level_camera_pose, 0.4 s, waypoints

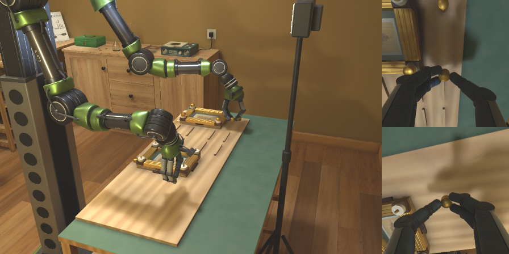R -68 677 1040, 1 100 0, -45 0 -89, 13, tips 0 -16 145, 12 15 146, -12 15 147. L 183 673 1518, 1 100 0, 89 -1 -46, 13, tips 0 16 145, 12 -14 146, -12 -15 147. Camera 1572, -1 43 90, 100 1 0
R483669510501600500455500411013t500500500i500500500m500500500 L546668630501600500589499454013t500500500i500500500m500500500

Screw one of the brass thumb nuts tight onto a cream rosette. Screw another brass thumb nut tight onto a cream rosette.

R467663531500600500490500400000t500507497i500494498m500492497 L525663600500600500580500439000t500492497i500505498m500507498
